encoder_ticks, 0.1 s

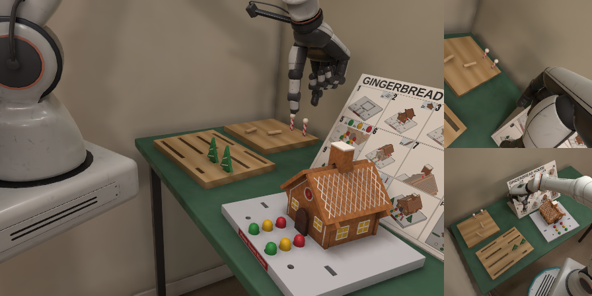R joints 31 13 112 27 30 -61, 600 -238 983, -2 -1 -100, 100 -9 -2, 50, tips 21 15 177, 21 111 175, 8 62 106, -14 57 94, -30 56 85. Torso joints 523. Base. Camera -176 -561 1181, 75 55 -37, 60 -80 3
2399,2197,3320,2354,2389,1354,50,21,15,177,21,111,175,8,62,106,-14,57,94,-30,56,85,523,0,0,2048

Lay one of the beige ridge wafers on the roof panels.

2368,2265,3259,2423,2436,1206,38,21,24,170,23,100,156,8,62,106,-14,57,94,-31,56,84,523,0,0,2048
